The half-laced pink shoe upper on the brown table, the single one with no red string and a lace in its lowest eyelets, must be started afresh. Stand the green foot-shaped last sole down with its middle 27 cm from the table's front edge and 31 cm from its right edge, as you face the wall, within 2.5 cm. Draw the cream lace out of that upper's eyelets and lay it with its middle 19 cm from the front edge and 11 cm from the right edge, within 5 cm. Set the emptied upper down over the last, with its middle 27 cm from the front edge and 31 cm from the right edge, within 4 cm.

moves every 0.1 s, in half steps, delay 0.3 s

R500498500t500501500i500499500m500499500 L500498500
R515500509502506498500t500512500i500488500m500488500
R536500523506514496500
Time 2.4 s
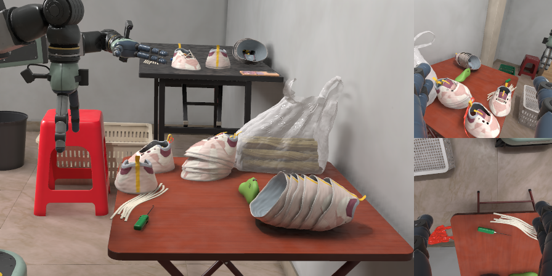C516 R433579525500600500488500599126t500425646i512574647m488574647e411527531 L454555662553507415416490447126t500575645i512426647m488426647e401553699

R563502539509526493500t500510499i500490499m500490499
R580504550513534491500t500507499i500490499m500490499
R591504557515538487500t500506500i500489500m500489500
R593504559517540487500t500506500i500488500m500488500
R593504559517542487500t500506500i500488500m500488500
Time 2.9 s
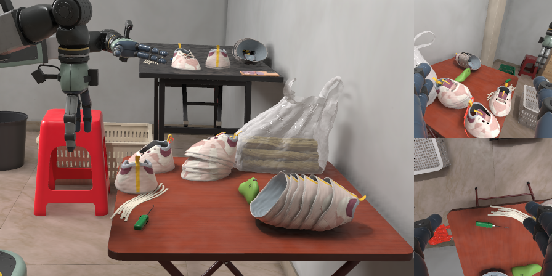C516 R442579531503600504501496600102t500439645i512559647m488559647e417527533 L454555662553507415416490447126t500575645i512426647m488426647e401553699

R593504559517542487500t500507500i500488500m500488500
R591504559515542487500t500508500i500488500m500488500
R591504557515542487500t500509500i500495500m500495500
R589504557517540487500t500509500i500495500m500495500
R589502557517540485500t500509500i500497500m500497500
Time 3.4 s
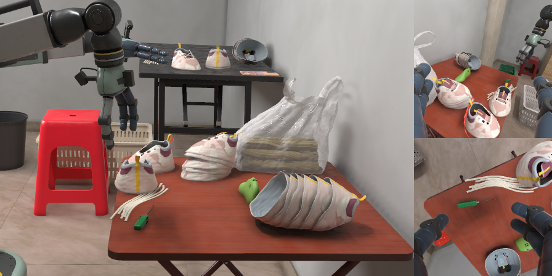C516 R462580544515598513529483594074t500449646i512540647m488540647e429528539 L454555662553507415416490447126t500575645i512426647m488426647e401553699

R589504557517540485500t500509500i500497500m500497500
R589504557517542485500t500503500i500495500m500495500
R589504557517542487500t500510498i500489498m500489498
R589504557515542487500t500505499i500497499m500497499
R589504557515542487500t500501500i500503500m500503500
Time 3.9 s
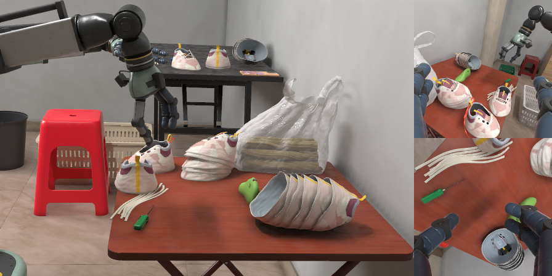C516 R482582556529594517554469579056t500462646i512535647m488535647e440530547 L454555662553507415416490447126t500575645i512426647m488426647e401553699

R589504559515542487500i500506501m500506501
R591504559517540485500
R593504561517540485500
R591508559517540487500
R589512557515542487500
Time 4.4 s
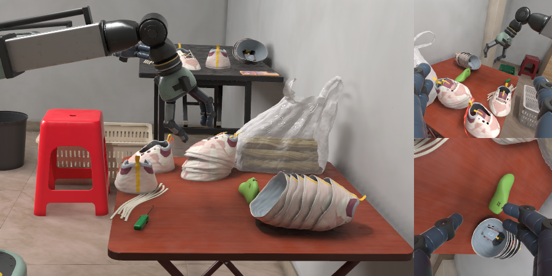C516 R501583568543589516571456555053t500465645i512534646m488534646e451533557 L454555662553507415416490447126t500575645i512426647m488426647e401553699

R582526548515542487500
R571544540515542487500
R556556526515538487500
R539564517513534487500
R523552506509524491500
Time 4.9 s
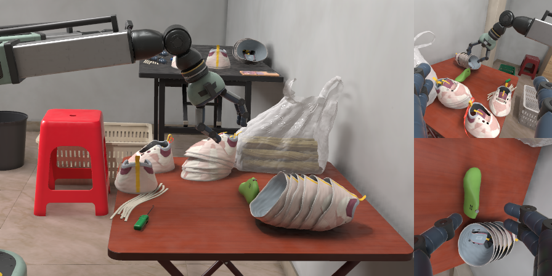C516 R520587579555583511579444525053t500464645i512535646m488535646e462540570 L454555662553507415416490447126t500575645i512426647m488426647e401553699

hold
R502510500502504498500
R500500500
hold
hold
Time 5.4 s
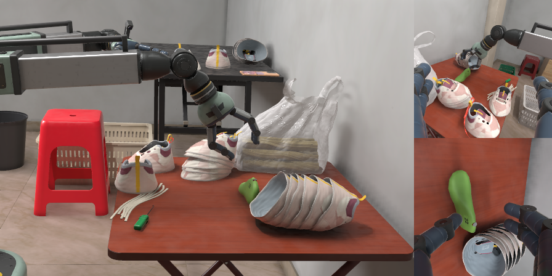C516 R526596581561579507579439509053t500464645i512535646m488535646e464550574 L454555662553507415416490447126t500575645i512426647m488426647e401553699

hold
hold
R500496498
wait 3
R507516487t500501500i500499500m500499500
R514536475500498502500
R523562460
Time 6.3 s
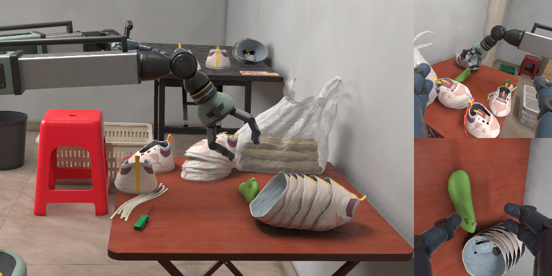C516 R526596581561579507578439509053t500464645i512535646m488535646e464550573 L454555662553507415416490447126t500575645i512426647m488426647e401553699

R527574456500496502500
R523576462
R518568474
R513560487
R508552495
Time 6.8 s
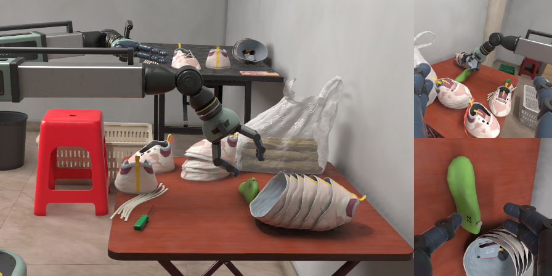C516 R530608574560580508579440510052t500465645i512534646m488534646e468560567 L454555662553507415416490447126t500575645i512426647m488426647e401553699

R504534500
hold
R500502500
Rt500506500i500494500m500494500
Rt500512500i500488500m500488500
